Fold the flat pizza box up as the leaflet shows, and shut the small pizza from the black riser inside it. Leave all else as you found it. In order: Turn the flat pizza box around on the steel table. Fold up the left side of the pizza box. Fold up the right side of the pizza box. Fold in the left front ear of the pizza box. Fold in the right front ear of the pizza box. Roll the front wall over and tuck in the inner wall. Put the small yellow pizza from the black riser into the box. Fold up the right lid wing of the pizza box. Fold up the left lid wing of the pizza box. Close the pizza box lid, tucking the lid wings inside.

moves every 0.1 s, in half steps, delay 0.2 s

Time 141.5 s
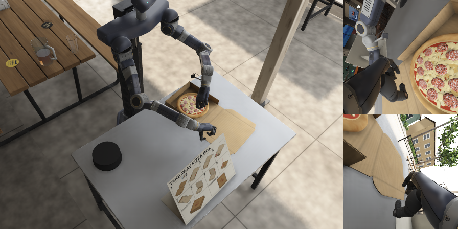C552 R572871503541584465586478546028t516517607i516576608m506544574r490540566l479539560e464837544 L562863558529594482554500584019t516477606i517431607m506456574r490460565l478461559e569833663

R497508501504500493500 L401502491506512510500i500503499m500500499
R496508503504500493500 L401502491506510510500t500497500m500500499
R496508503503500495500 L400502493506510510500t500497499i501504498r500500499l501500499e485498459
R499508502503500495500 L407506492505510507500t500498500i500503500m500500501r500500501l501500500
R499512502503500495500 L442522495503508504500i500503500m500500501r499500500
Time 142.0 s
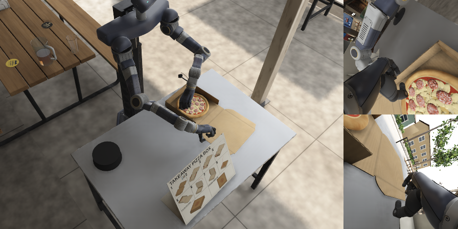C552 R572874503546583468584471546028t516517607i516576608m506544574r490540566l479539560e463839546 L534864556519597485563499578015t517474606i517432607m506456574r490460566l478461560e565834654

R500516504503500495500 L479544501t501493498i501507498m500500497r500500498l500500498
R502520505502500496500 L498554504499500502500t500497501i500503501m500500501r500499500l499500500
R502516505502500496500 L503550504t500499501i500500501m500500501r500500501l500500501
R500508504 L501530503t501496499i501504499m500500501r500500499l501500500
R498502504 Lt500499500i500500501m500500501r500500501l501500500
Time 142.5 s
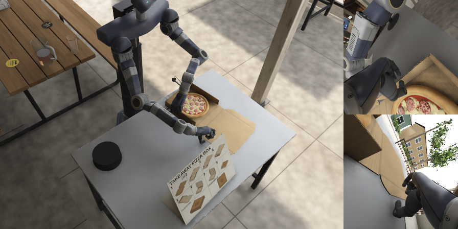C552 R573879503549582470583467545028t516517607i516576608m506544574r490540566l479539560e464841548 L524874555515598487566500575006t517469605i518438607m506457573r490460565l478461559e561838650

Lt500497499i500504499m500500501r500500499
Lt500499501i500500501r500500501l500500501
R498498504 Lt500498500i500503499l499500500
Lt501494498i501506498m500500498r500500498l500500498
Lt501489494i502511494m500500497r500500497
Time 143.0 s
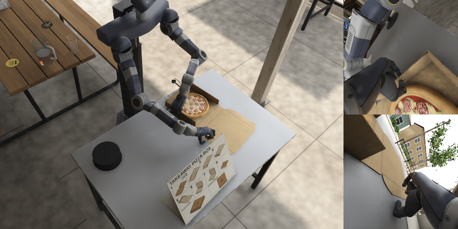C552 R573879503550581470583466545028t516517607i516576608m506544574r490540566l479539560e464842549 L524876555515598486566500575003t518466606i518440607m506457573r490460566l479461559e560840651

Lt502484491i503515491m500500497r500500497l501499497
Lt501486492i502510494m500500497r500500497l501499497
Lt501488494i501507497m500500497r500500497
Lt501487493i501509496m500500497r500500497l500500498
Lt502485491i502511494m500500497r500500497l500500498
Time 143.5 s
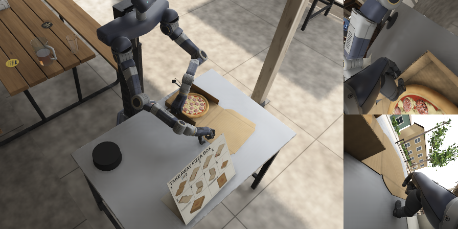C552 R573879503550581470583466545028t516517607i516576608m506544574r490540566l479539560e464842549 L524876555516598486566500575000t518462605i520447604m506456569r490460562l479460556e560840651

L499496502t502484490i502513493m500500497l500500498
L501488503t502483490i502513493m500500497r500499497l500499498
L501480503m500499498l500499498
L503476504t502482488i502514491m500499498
L502480505
